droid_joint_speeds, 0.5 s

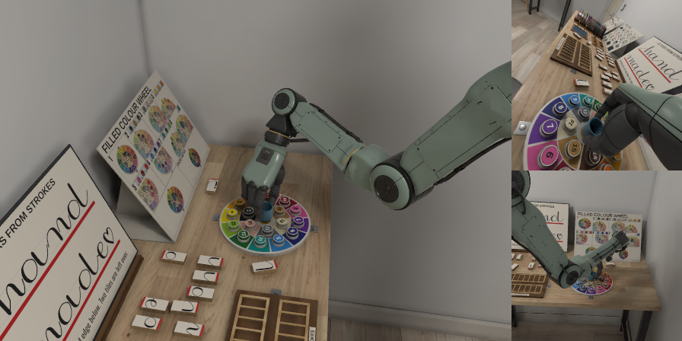R joints 8 22 77 37 -109 -99, 567 44 57, 0 0 -100, -18 98 0, 21, tips 19 28 149, 20 84 150, 8 52 89, -13 48 80. Torso joints 712. Base. Camera -24 707 815, 56 -59 -59, -72 -70 2

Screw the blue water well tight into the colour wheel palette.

[0.05, -0.22, 0.32, 0.02, 0.31, 0.60, 0.98, 0.003, 0.027, -0.008, 0.004, -0.027, -0.007, 0.000, 0.000, -0.008, 0.000, -0.001, -0.007, 0.000, 0.000, 0.000, 0.000]
